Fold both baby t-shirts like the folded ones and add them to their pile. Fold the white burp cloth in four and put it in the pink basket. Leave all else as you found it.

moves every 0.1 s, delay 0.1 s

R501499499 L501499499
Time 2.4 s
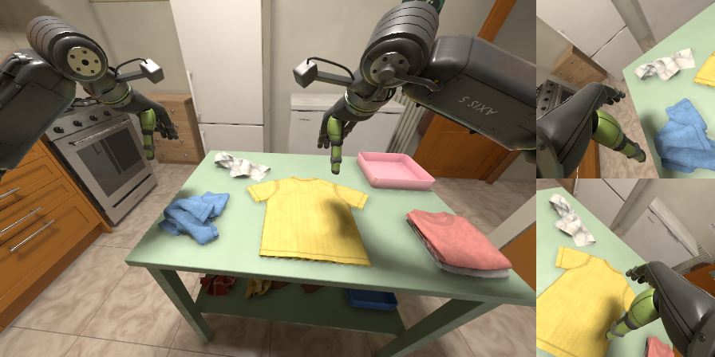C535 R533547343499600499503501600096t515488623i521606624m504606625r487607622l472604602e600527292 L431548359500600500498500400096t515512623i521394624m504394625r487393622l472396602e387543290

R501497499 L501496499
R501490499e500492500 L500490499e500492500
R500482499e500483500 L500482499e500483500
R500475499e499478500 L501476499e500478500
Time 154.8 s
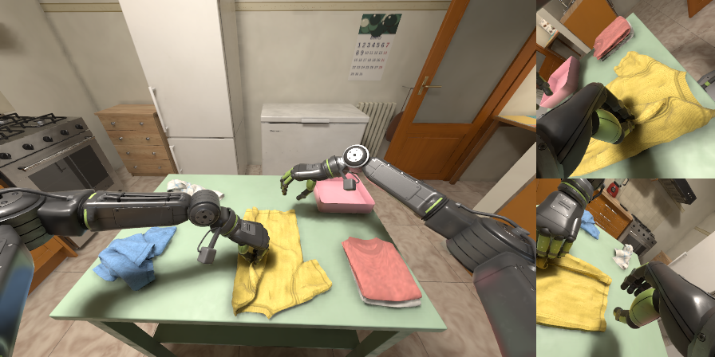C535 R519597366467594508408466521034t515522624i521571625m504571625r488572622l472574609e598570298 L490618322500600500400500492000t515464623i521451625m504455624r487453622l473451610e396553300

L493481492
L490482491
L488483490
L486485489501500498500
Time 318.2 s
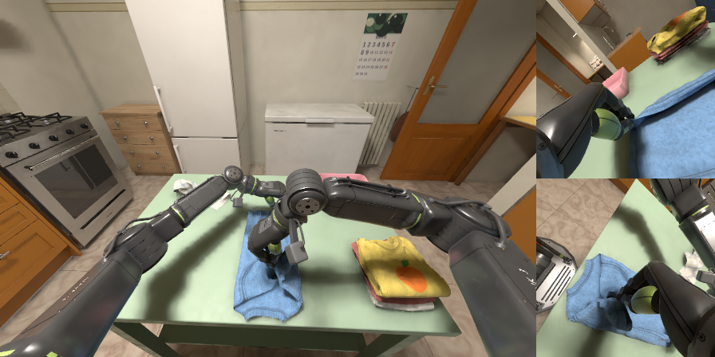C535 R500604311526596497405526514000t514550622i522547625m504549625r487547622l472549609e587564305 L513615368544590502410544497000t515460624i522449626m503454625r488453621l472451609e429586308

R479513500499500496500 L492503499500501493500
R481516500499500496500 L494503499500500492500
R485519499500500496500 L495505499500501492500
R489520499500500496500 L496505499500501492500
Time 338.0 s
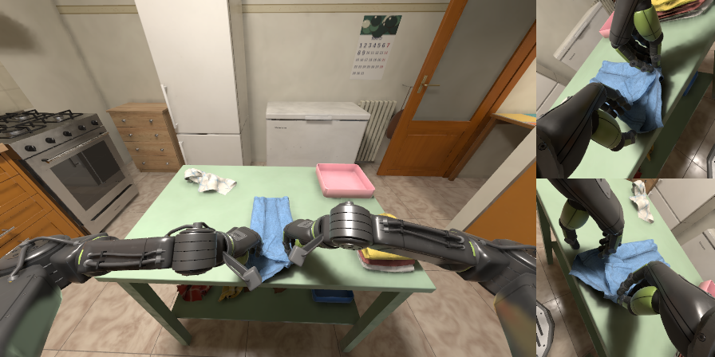C535 R517612320500600493446506584000t517544624i524556625m503550625r488546621l472549609e605576291 L487615319503600504449505414036t513479624i522427626m504428626r487428621l472425609e397579296

L501505499t502499500i499501499m500500499
L500504499t501499501i499500500
L500502499
hold
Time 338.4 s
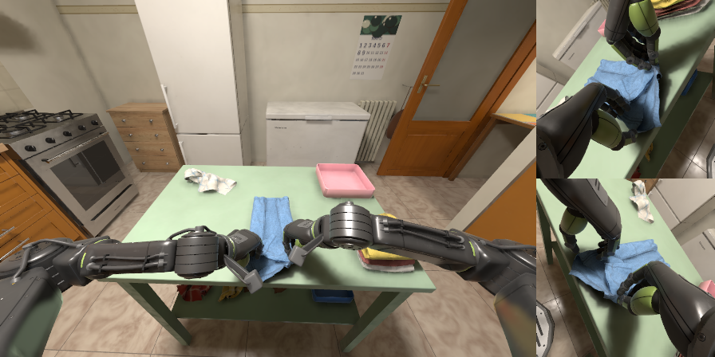C535 R517612320500600493446506584000t517544624i524556625m503550625r488546621l472549609e605576291 L487617319503600504449505414035t515478624i521428625m504428625r487428621l472425609e397581295

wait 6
L500500499
L501504499
L501508500
L501510500
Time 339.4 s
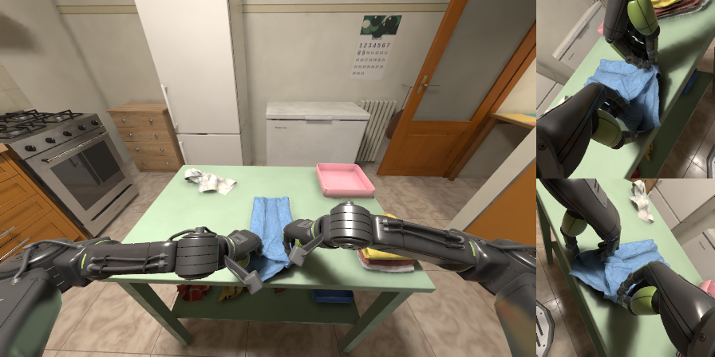C535 R517612320500600493446506584000t517544624i524556625m503550625r488546621l472549609e605576291 L487618319503600504449505414034t515478625i521428626m504428625r487428621l472425609e397581295

L500509500
L500506499
L500504500
L500503500
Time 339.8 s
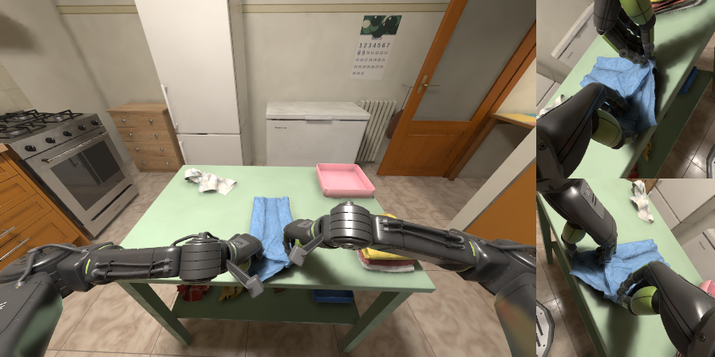C535 R517612320500600493446506584000t517544624i524556625m503550625r488546621l472549609e605576291 L487622319503600504449505414034t515478625i521428626m504428625r487428621l472425609e397584294

L500502499m500500501
hold
Lt501501500
hold
Lm501499501
hold
Li500499500
Lm500498500
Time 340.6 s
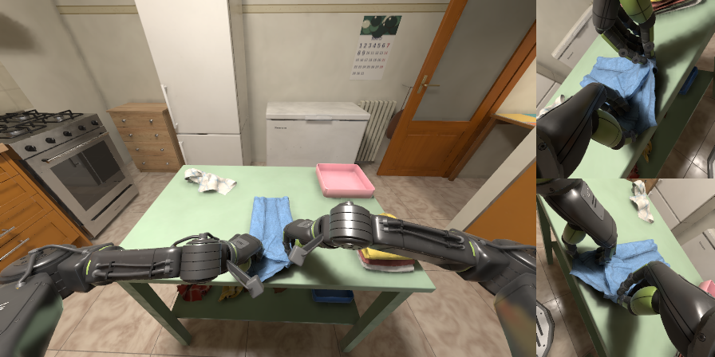C535 R517612321500600493446506584000t517544624i524556625m503550625r488546621l472549609e605576291 L487622319503600505449506414035t515478624i521429625m504428625r487428621l472425609e397584294

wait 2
Lt501499499i500501500m499500500l500502500
Lt500495500i500505500m500504500r500504500l500506500
hold
Li500505500m500504500r500504500l500505500
Lt500496500i500505500m500505500r500504500l500505500
L499503498t500496500i500506500r500504500l500505500
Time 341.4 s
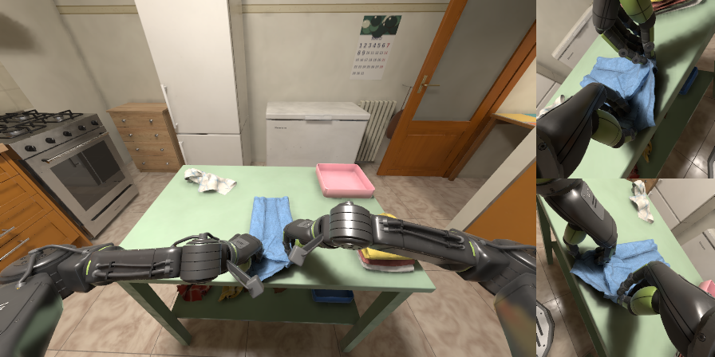C535 R517612321500600493446506584000t517544624i524556625m503550625r488546621l472549609e605576291 L487622320503600505449506414027t515474624i521432626m504432625r487432621l472431609e397584294

Lt500495500i500506500m500505500r500504500l500505500
L499502498t500495500i500506500m500505500r500504500l500505500
Lt500495500i500507499m500505500r500504500l500505500
Lt500495500i500508499m500505500r500504500l500505500
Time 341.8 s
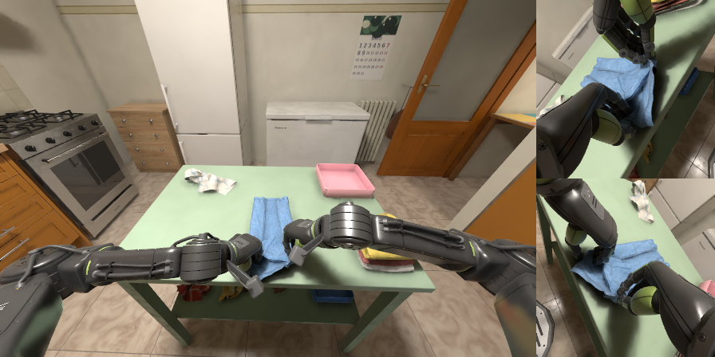C535 R517612321500600493446506584000t517544624i524556625m503550625r488546621l472549609e605576291 L487622320503600505449506414018t515470625i521437626m504437625r487436621l472437609e397584294

Lt500495500i500507499m500505500r500504500l501505500
Lt499495500i500506500m500505500r500504500l501505500
Lt499494500i500506500m500505500r500504500l500505500
Lt499494500i500507500m500505500r500505500l500505500
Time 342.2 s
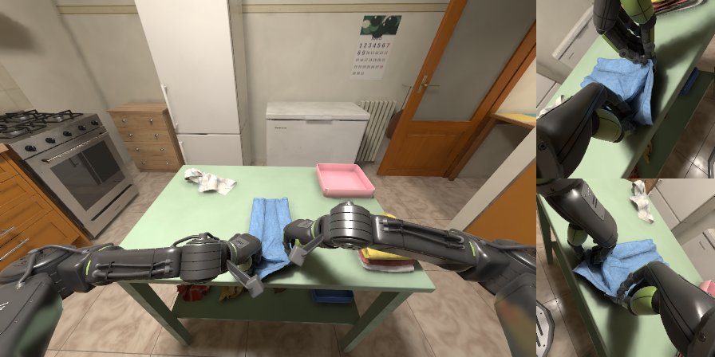C535 R517612321500600493446506584000t517544624i524556625m503550625r488546621l472549609e605576291 L487622320503600505449506414008t516465625i521443626m504442625r487441621l473443609e397584294

Lt500492499i500503499m500506500r500505500l500505500
Li500502498m500506499r500505500l500505500
L499503497i499505498m500502499r500507500
L499502497t501476491i498515494m500506496
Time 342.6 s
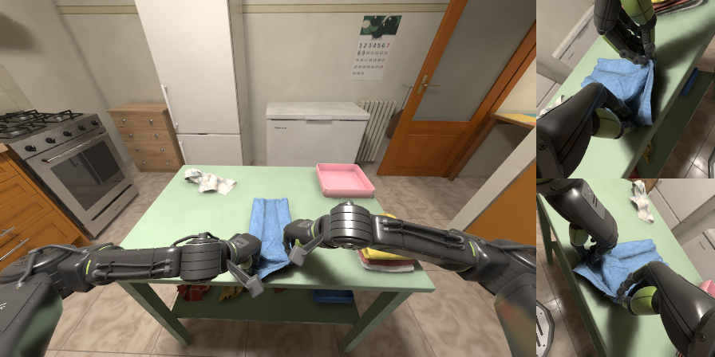C535 R517612321500600493446506584000t517544624i524556625m503550625r488546621l472549609e605576291 L487622320503600505449506414003t516464626i521445627m504445626r487447621l472449609e397584294

Lt504463482i498524491m501510495
Lt506455474i498529487m501513493
hold
L499503499i498528486
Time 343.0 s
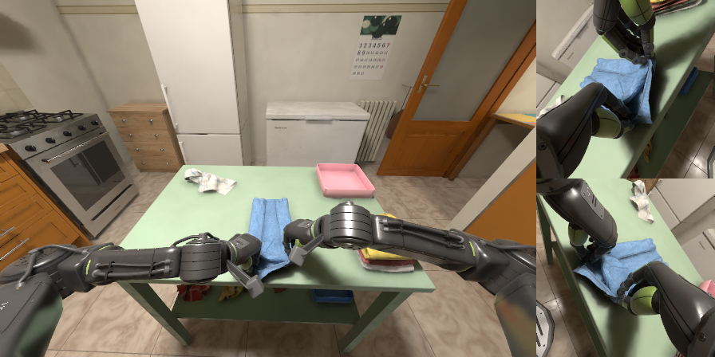C535 R517612321500600493446506584000t517544624i524556625m503550625r488546621l472549609e605576291 L487622319503600505449506414001t515462625i520446627m504446625r487452621l472451609e397584294

hold
L499502498
hold
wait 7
L499498499498501501500
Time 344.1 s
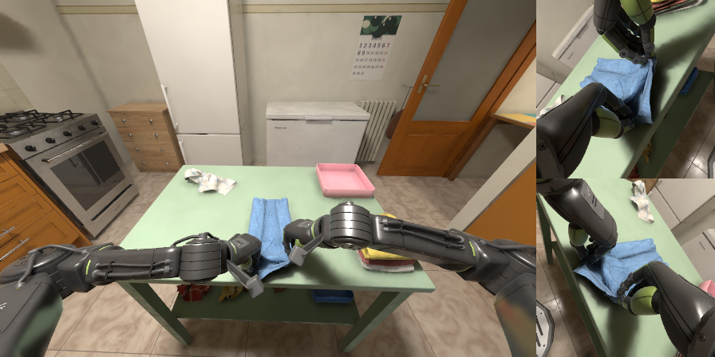C535 R517612321500600493446506584000t517544624i524556625m503550625r488546621l472549609e605576291 L487622319503600505449506414000t516461625i522445627m503446625r487453621l472451609e397584294

L499493500497501501500
R500498500 L498487503496502501500
L498481505495503502500
R499497500 L498479506495503502500
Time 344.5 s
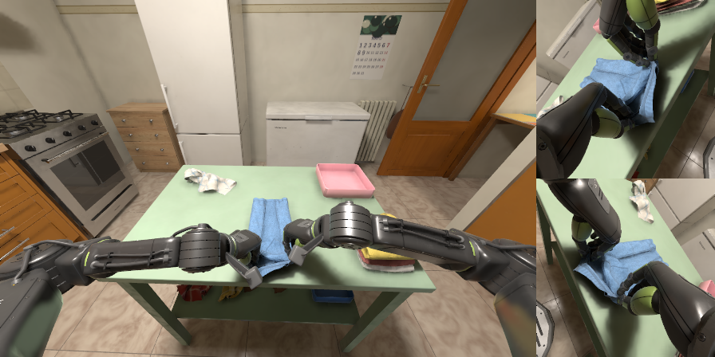C535 R517611321500600493446506584000t517544624i524556625m503550625r488546621l472549609e605576291 L487618320502600500447501415000t516461625i522445627m503446625r487453621l472451609e397581295

R499496501 L499479507495503501500
R500493504499500499500 L499481509495502501500
R500489507498500499500 L499481510496501500500
R500486510498500500500 L499483511496500500500
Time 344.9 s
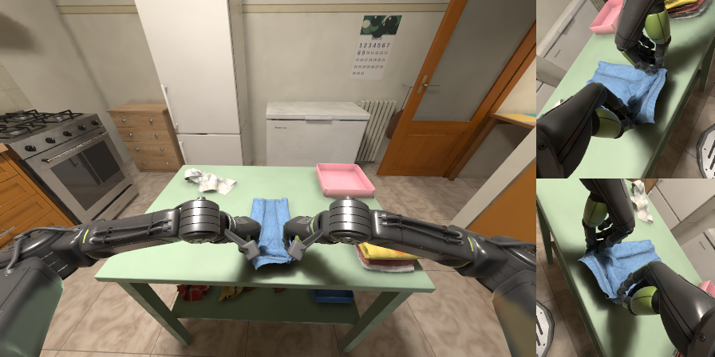C535 R517609322501600492446507584000t517544624i524556625m503550625r488546621l472549609e605575292 L486610324500600493444494417000t516461625i522445627m503446625r487453621l472451609e397575298

R500484512497500500500 L498486512496500500500
R500485514497499500500 L499488513496500500500
R500487516496499500500 L499488515496500500500
R500489518495500499500 L500489517495500500500
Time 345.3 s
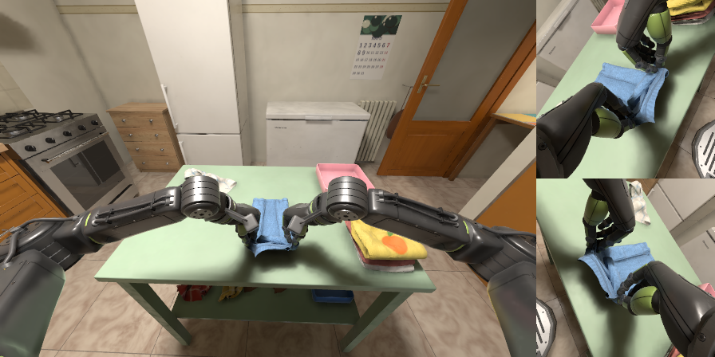C535 R517603328501599487445511583000t517544624i524556625m503550625r488546621l472549609e603572294 L486604329500599486444489418000t516461625i522445627m503446625r487453621l472451609e399572300

R501490518495501499500 L500491519495500500500
R501491519495500500500 L500492520495500500500
R500493519495500500500 L501494519495500500500
R500495516497500500500 L501496515496500500500
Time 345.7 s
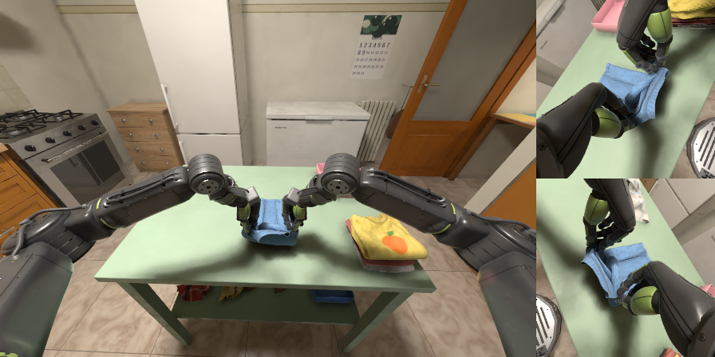C535 R517600336501598479445518582000t517544624i524556625m503550625r488546621l472549609e599569297 L486601337500598479444482419000t516461625i522445627m503446625r487453621l472451609e402569302

R500497511498500500500 L500497510498500500500
L500498505
R500499500
hold
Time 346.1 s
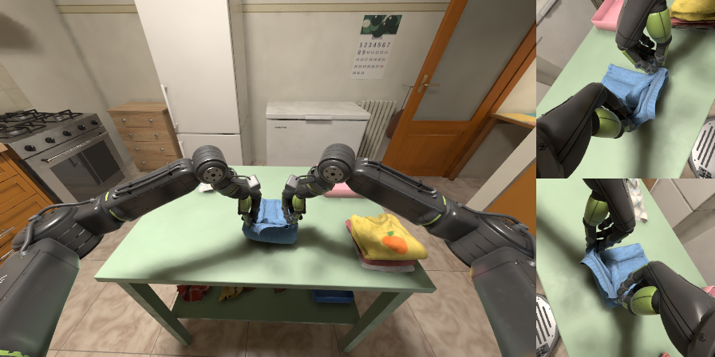C535 R517599340501597476445521581000t517544624i524556625m503550625r488546621l472549609e597568299 L486600341500597475444480420000t516461625i522446627m503446625r487453621l472451609e405569304

hold
hold
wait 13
B507500500
B520500500
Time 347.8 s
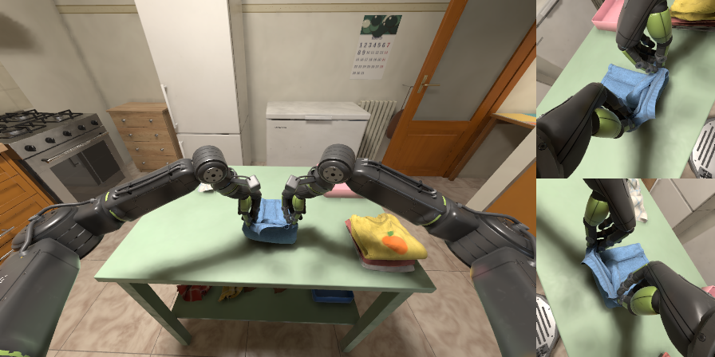C535 R517599340501597476445520581000t517544624i524556625m503550625r488546621l472549609e597568299 L486600341500597476444480420000t516461625i522445627m503446625r487453621l472451609e405569304

L500500502499500500500 B533500500
B540500501
R501502504499500500500 B538500501
L500499499 B528500501
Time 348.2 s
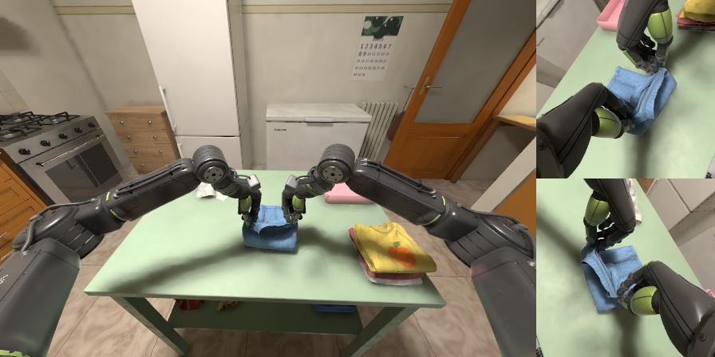C535 R517599340501597477445520581000t517544624i524556625m503550625r488546621l472549609e597568300 L486600342500597475444480420000t516461625i522445627m503446625r487453621l472451609e405569305

B513500500
hold
hold
hold
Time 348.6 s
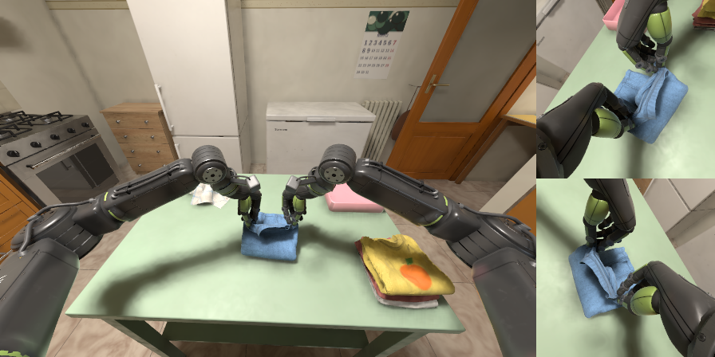C536 R517599338501597476445521581000t517544624i524556625m503550625r488546621l472549609e597568298 L486600340500597475444479420000t516461625i522445627m503446625r487453621l472451609e404568302

hold
hold
hold
hold
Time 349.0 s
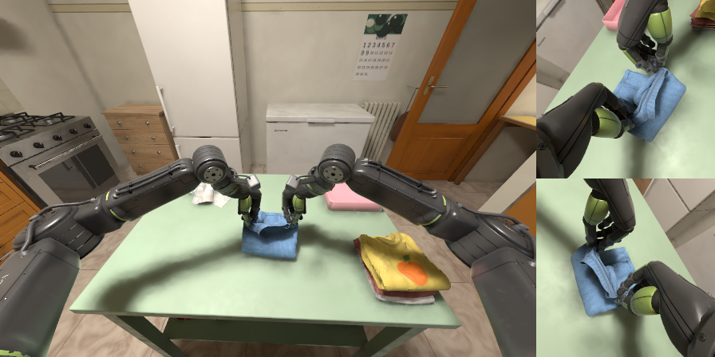C535 R517599340501597476445521581000t517544624i524556625m503550625r488546621l472549609e597568299 L486600341500597475444479420000t516461625i522445627m503446625r487453621l472451609e405569304

hold
hold
hold
R500501504498500500500 L500500504498500500500
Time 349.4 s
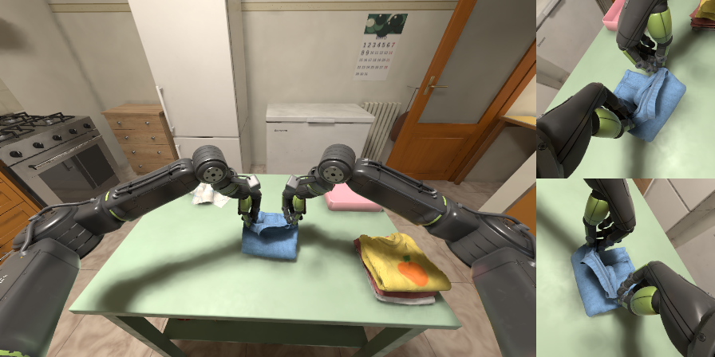C535 R517599340501597476445521581000t517544624i524556625m503550625r488546621l472549609e597568299 L486600341500597475444480420000t516461625i522445627m503446625r487453621l472451609e405569304

R500502509496500500500 L500501508496500500500
R500505514494500500500 L500503513495500500500
R500507517493500500500 L500505517493500499500
R501508518492500500500 L500507518492500499500
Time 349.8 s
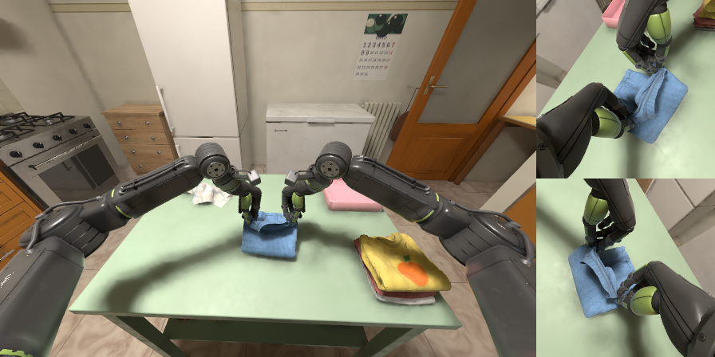C535 R517600343501596471445525580000t517544624i524556625m503550625r488546621l472549609e594569301 L486601344500596471444476421000t516461625i522445627m503446625r487453621l472451609e407569305

R501509519492501499500 L500508518492500500500
R500511517493500499500 L500510517493500500500
R500512516494500500500 L500511516494500500500
R501513515495500500500 L500512514495500500500
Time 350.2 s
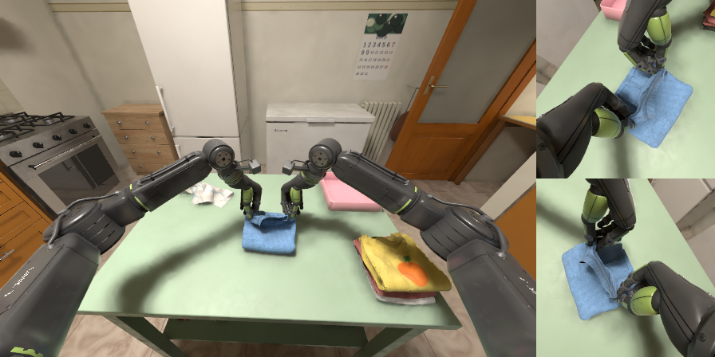C535 R517605351502591460446535576000t517544624i524556625m503550625r488546621l472549609e587569304 L486605352501591459444467424000t516461625i522446627m503446625r487453621l472451609e413570308

R501514514496500500500 L500513513496500500500
R500515512496500500500 L500515511497500500500
R500515511496500500500 L500516510497500500500
R501513508 L500513508497500500500
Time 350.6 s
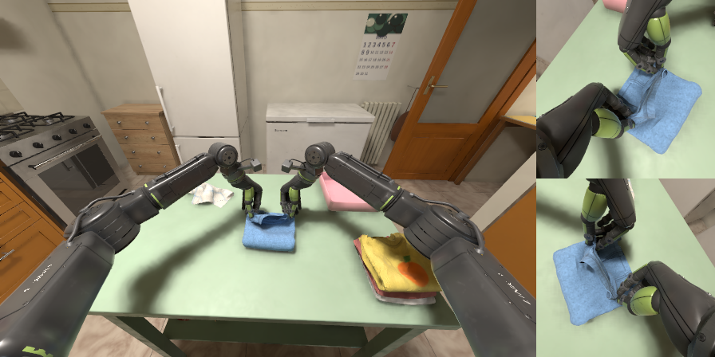C535 R517611357502588453445540573000t517544624i524556625m503550625r488546621l472549609e581571306 L486611358502588453444462427000t516461625i522446627m503446625r487453621l472451609e419572310

R501509505499500499500 L500509505
R500504502 L500504501
hold
L499499499
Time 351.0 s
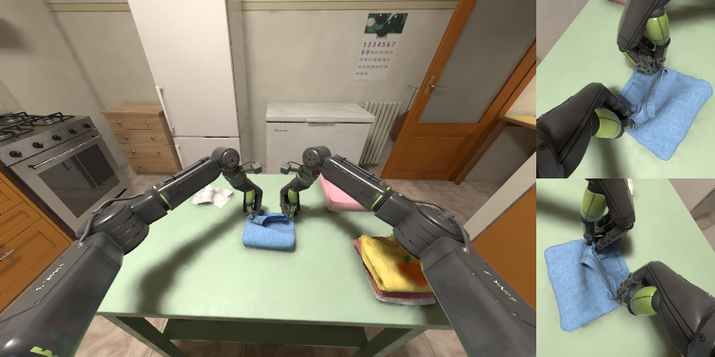C536 R517615360502587450446543572000t517544624i524556625m503550625r488546621l472549609e577572307 L486615360502587450444460428000t516461625i522446627m503446625r487453621l472451609e422573310

hold
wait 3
R500498498
hold
hold
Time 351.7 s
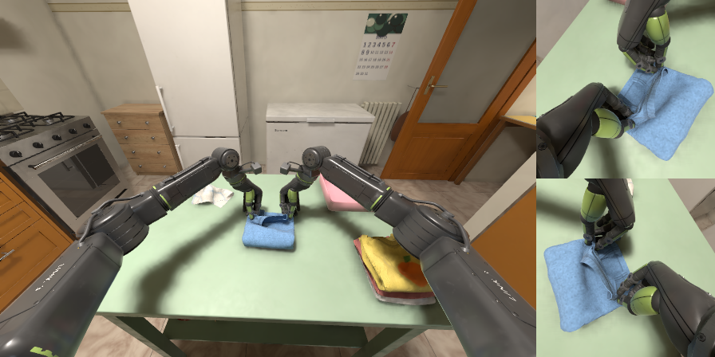C536 R517615360502587450446543572000t517544624i524556625m503550625r488546621l472549609e578572307 L486615360502587450444460428000t516461625i522446627m503446625r487453621l472451609e422573310

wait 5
R500499502t503536478i495479490m502490494r500502500l500501500 L500499502t504458477i496527488m502510495r500499500l500499500
R500499505t501519490i496490496m501500498r499509501l497508501 L500499504t502476488i498513494m501501498r500491501l498492501
R501498506501500500500t498492499i497506499m501514500r499516501l498516501 L500499505501500500500t499503498i499492500m501489500r499481501l499482501
R501498505502500500500t498478501i498514500m501519501r499519501l500522500 L500499505t498516499i499484500m500487500r499479500l500476500
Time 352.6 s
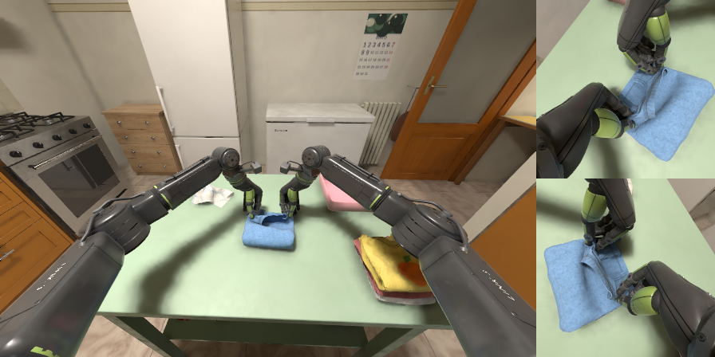C535 R517615361502587450446543572000t517545624i524556626m502549625r487549621l472551609e577572308 L486615362502587450444460428001t517461625i522445627m504446625r487451622l472450609e423573311

R500499505t499474501i498515499m501520500r501513500 L501498505502500500500t499520500i499482499m500484500r501485500l502483499
R500499505502500500500i499512500m502513500r501509499l502508499 L501498505t499517500i500487498m500490500r501492499
R500498505t500493500i499504500m501505500r501506499l501504500 L501499506t500506500i500496498m500495500l501497500
R501498505t500500501l501502500 L500499506501500500500i500501499l500499500
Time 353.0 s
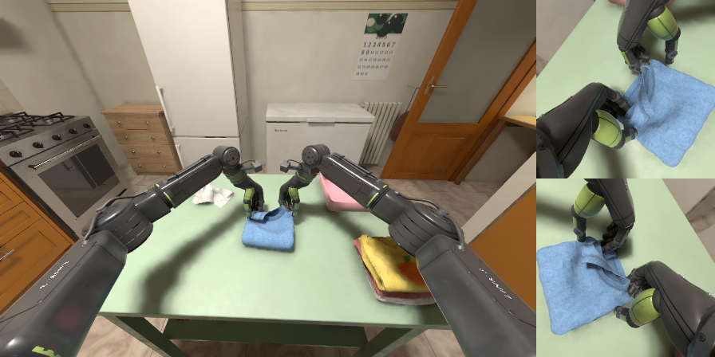C536 R518615363502588452446541573035t515522624i521572625m504571625r487567622l472572609e575571308 L486615364502588452444461427034t515478624i521428626m504429625r487430622l472427609e424572311

R500499505501500500500t500502500i500499500m500499500 L500499505502500500500r500499500
R500499505502500500500i500499500m500499500 L500498505502500500500t500499500
R500498505503500500500t500501500 L501497504502500500500
R500497505 L501497504502500500500
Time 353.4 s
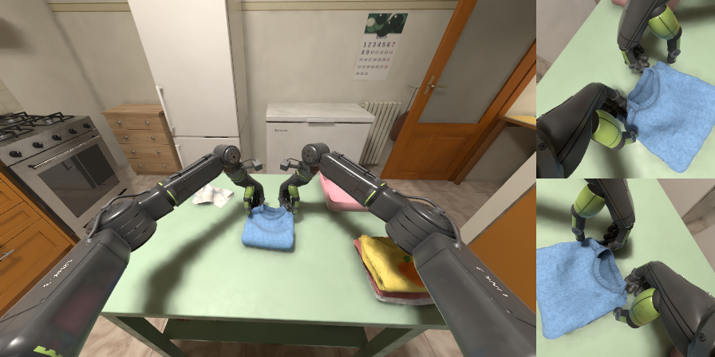C536 R518615366502589454446540574035t515522624i521572625m504572625r488571621l473573609e574570309 L486615367502589454444463426035t515479624i521429625m504428625r487428621l472426609e426572312

R500497505502500501500 L500497505502500500500
R500496505 L500497505502500500500
R501496504502500500500 L500496505502500500500
R501495504502500500500 L500495505502500500500
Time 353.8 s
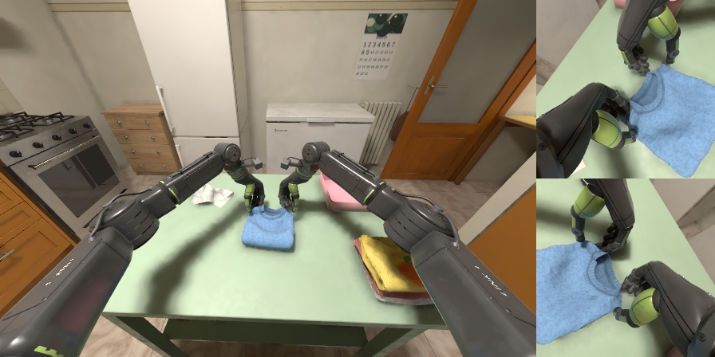C536 R518614369502590456445537575034t515522625i521572625m504571625r488571621l473573609e573570309 L486615370502590456444465425035t515478624i521429625m504428625r487428621l472426609e428571312

R502489502504501500500 L498489503504500500500
R503481500507501500500 L497481500507500500500
R507473500511500501500e521491496 L493473499511499501500e481489497
R510470500514500501500 L490469500514499501500e476487495
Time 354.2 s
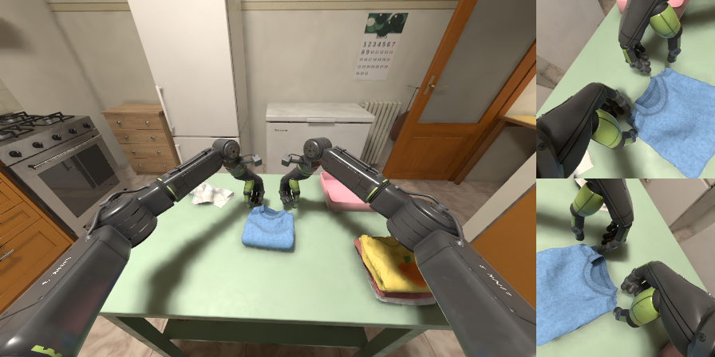C536 R519610370501592462446533578034t515522625i521571625m504571625r488571621l473573609e575568309 L486610372501592462444469423035t515478624i521429625m504428625r487428621l472426609e426569312

R514473501514502500500 L486472502514499500500
R517477503514503500500 L484478504514498500500
R521483504514504500500 L480483506514496501500
R523486504514505500500 L477486506514496501500
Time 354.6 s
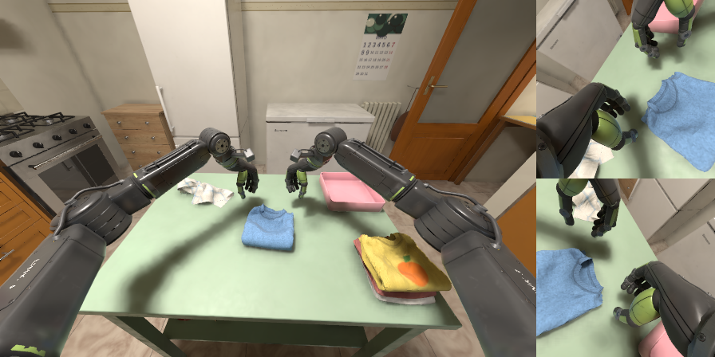C535 R524599373500598482448516584034t515522625i521571625m504571625r488571621l473574609e586565305 L480599374501598482446485417035t515478624i521429625m504428625r487428621l472426609e415565310

R521491504511504500500 L479491505511497501500
R516495503508503500500 L484496503507498501500
R509498501 L492498502504499500500
R503499500
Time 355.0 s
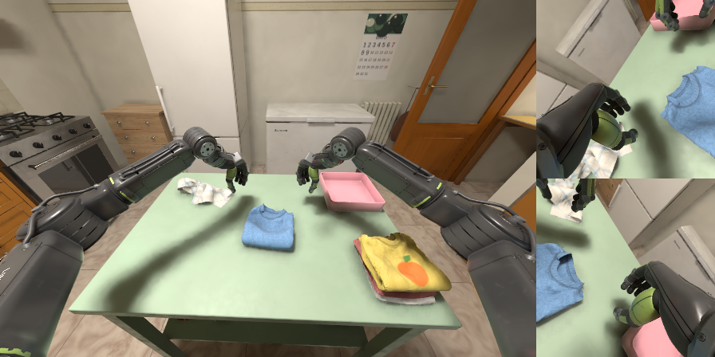C535 R533595376500600499453501588034t515522625i521571625m504571625r488571621l473574609e595566301 L472596377500600498450499413035t515478624i521429625m504428625r487428621l472426609e407565306

hold
hold
R496499496500502501500t500497500i500503500m500503500r500503500l500503500 L503499497499500500500t500503500i500497500m500498500r500497500l500497500
R492500492499506501500 L507501495498499500500
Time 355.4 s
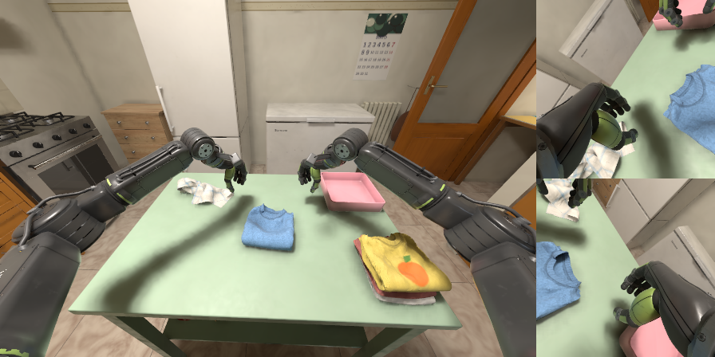C535 R534596376500600499453500588034t515522625i521571625m504571625r488571621l473574609e596566300 L471596377500600500450500413035t515478624i521429625m504428625r487428621l472426609e406565305

R487502488497509502500r500503500l500503500 L512503493497499499500m500498500
R483505486496512502500 L514505491496499499500
R483508486496514502500 L515507491495498499500
R484509486496514503500 L515509491495498499500
